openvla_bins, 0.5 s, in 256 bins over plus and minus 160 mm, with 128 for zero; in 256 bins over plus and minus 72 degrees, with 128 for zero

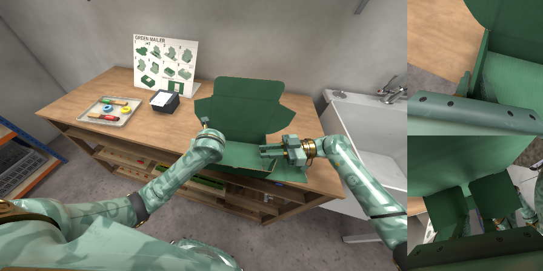R 225 60 512, -94 11 33, -16 70 -69, 27. L 6 54 556, -4 13 99, 99 15 2, 24. Base. Head 17 50. Camera 1297, 0 -64 -76

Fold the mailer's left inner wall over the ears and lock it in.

128 128 128 128 128 128 63 128 128 128 128 128 128 3 128 128 128 128 128
